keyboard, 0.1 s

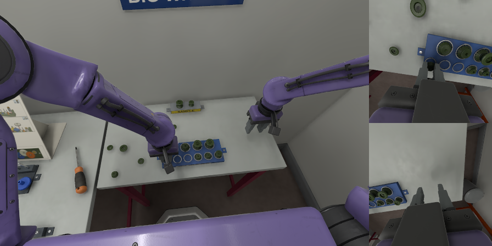R 272 544 332, 0 100 0, 99 0 11, 38. L -69 588 231, 0 100 0, 99 0 11, 18. Base. Head -6 57. Camera 636, 0 84 55, 100 0 0

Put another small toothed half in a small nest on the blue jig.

L> f6 x17
